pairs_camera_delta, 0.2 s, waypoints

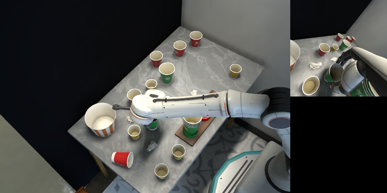R 28 79 1212, 6 57 82, 30 -79 53, 78, tips 22 17 176, 34 116 178, 9 116 178, -14 58 94, -31 56 84. Base. Camera 1152, -7 -56 -82

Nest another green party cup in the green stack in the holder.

position x=+0 y=+1 z=+2 rotation rx=+0.1 ry=-0.1 rz=+0.1 grip=-6 thumb thumb_x=+0 thumb_y=-1 thumb_z=+0 index index_x=-1 index_y=+0 index_z=+0 middle middle_x=+0 middle_y=-1 middle_z=+0 ring ring_x=+0 ring_y=+0 ring_z=+0 little little_x=+1 little_y=+0 little_z=+0
